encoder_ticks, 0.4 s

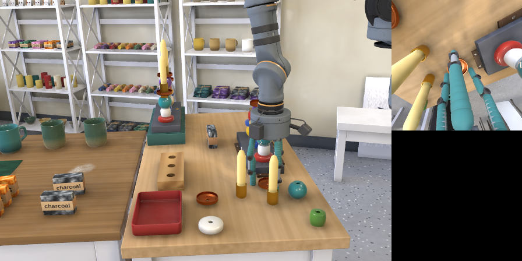R joints -42 32 68 124 4 -13 -53, 438 148 14, 0 0 -100, 91 -42 0, 67. Torso joints 873. Base. Camera -155 914 519, 71 -61 -35, -66 -75 -3
1573,2414,2825,3455,2092,1895,1450,67,873,0,0,2048

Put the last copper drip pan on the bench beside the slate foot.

1580,2410,2757,3500,2086,1920,1437,70,873,0,0,2048
